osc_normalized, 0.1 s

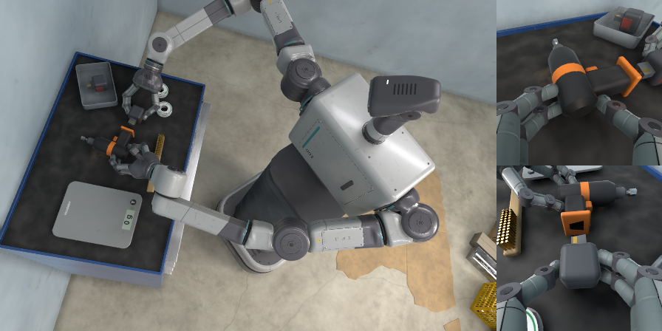R 448 -523 28, 65 44 -62, 56 -83 0, 35, tips 0 -26 144, 12 27 146, -12 27 146. L 558 -419 26, 22 -81 -54, -97 -26 0, 39, tips 0 28 144, 12 -32 146, -12 -26 146. Camera 704 29 1142, -38 -16 -91, -78 58 23

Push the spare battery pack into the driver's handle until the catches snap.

[0.033, 0.022, 0.000, 0.001, 0.001, -0.014, 0.67, 0.000, 0.000, 0.000, 0.000, 0.000, 0.000, 0.000, 0.000, 0.000, 0.000, 0.000, 0.000, 0.001, 0.003, -0.004, 0.61, 0.000, 0.000, 0.000, 0.000, 0.000, 0.000, 0.000, 0.000, 0.000]
